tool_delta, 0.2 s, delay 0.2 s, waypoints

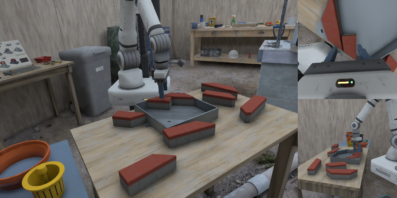R 46 330 846, 4 99 13, -27 13 -95, 66. Base. Camera 416, -3 39 92, 100 7 0

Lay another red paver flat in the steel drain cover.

R542473505498500509500 B500500500
